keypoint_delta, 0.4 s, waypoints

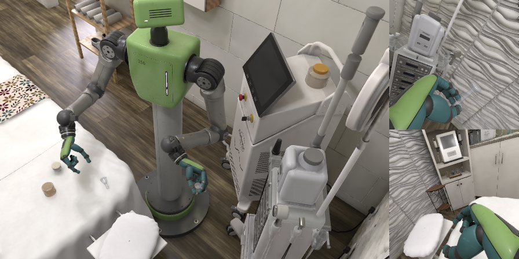R -434 1201 876, 67 64 -38, -49 -1 -87, 32, tips 15 14 124, 15 79 125, 6 43 74, -10 40 67, -22 39 60. L 50 1159 736, 6 41 -91, -100 -1 -6, 5, tips 15 -37 124, 24 -56 126, 6 -57 126, -10 -43 56, -22 -42 51. Camera 2124, 3 74 68, 100 -4 0

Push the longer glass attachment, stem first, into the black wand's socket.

R500500500502500504498500496t500499500i500501500m500501500r500500500l500500500 L584481534602504522586505539t502489496i499506498m500505498r500500500l500500500
